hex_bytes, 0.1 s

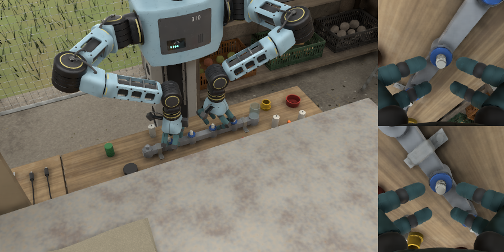R -82 944 868, 0 100 0, 22 0 97, 34, tips 19 -25 110, 19 25 109, -19 20 108, -19 -20 107. L 68 943 950, 0 100 0, -82 0 57, 33, tips 19 25 109, 19 -24 109, -19 -20 107, -19 20 108. Base. Camera 1783, -2 70 71, 100 3 0

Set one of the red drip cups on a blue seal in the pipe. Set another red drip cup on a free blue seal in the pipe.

7FC8037BD800800800B2F8008008008008008008008008008008008007FF8047C4800800800B42800800800800800800800800800800800800800800800
